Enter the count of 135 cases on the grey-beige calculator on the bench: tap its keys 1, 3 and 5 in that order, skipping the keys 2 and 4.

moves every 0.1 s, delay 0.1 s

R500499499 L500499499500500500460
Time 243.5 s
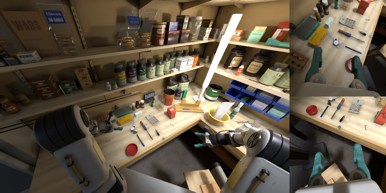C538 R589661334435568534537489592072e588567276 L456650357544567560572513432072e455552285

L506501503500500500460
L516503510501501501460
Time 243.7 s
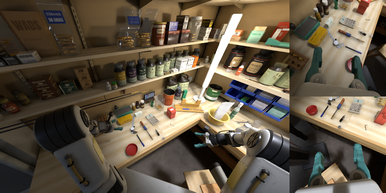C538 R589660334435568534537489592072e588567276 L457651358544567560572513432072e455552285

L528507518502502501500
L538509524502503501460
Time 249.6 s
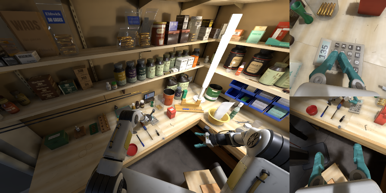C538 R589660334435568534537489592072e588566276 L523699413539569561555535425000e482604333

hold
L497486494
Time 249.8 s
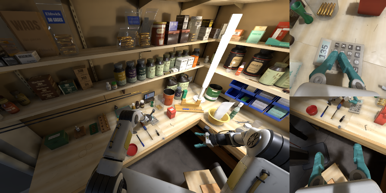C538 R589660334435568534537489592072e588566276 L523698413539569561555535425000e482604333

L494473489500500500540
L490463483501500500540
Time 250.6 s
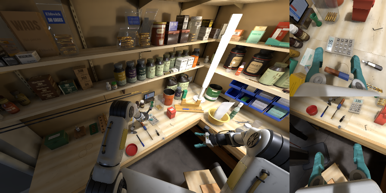C538 R589661334435568534537490592072e588567276 L514675398539568562556536425072e478576321

L495494493
hold
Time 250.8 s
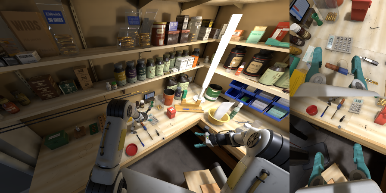C538 R589661334435568534537489592072e588567276 L513673396539568562556536425072e477575321

hold
L500499499
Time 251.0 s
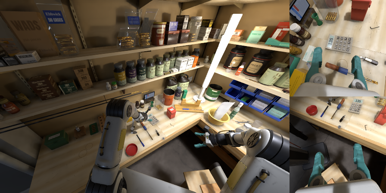C538 R589661334435568534537490592072e588567276 L513674396539568562555536425072e477574320

hold
hold
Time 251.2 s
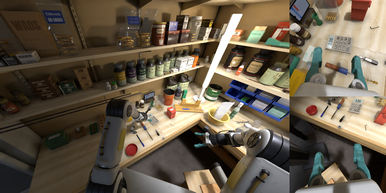C538 R589661334435568534537489592072e588567276 L513674396539568562555536425072e477574320

hold
hold
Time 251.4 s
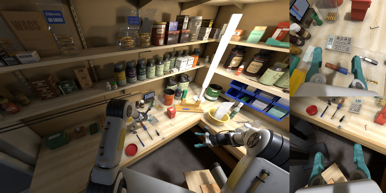C538 R589661334435568534537489592072e588567276 L513673396539568562555536425072e477574320

hold
hold
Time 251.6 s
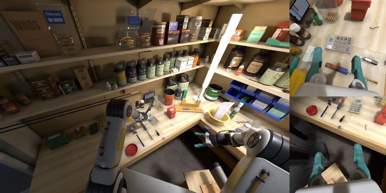C538 R589661334435568534537489592072e588567276 L513674396539568562555536425072e477574320

hold
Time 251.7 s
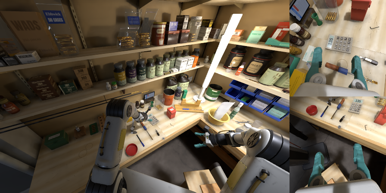C538 R589661334435568534537489592072e588567276 L513674396539568562555536425072e477574320

hold
hold
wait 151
done
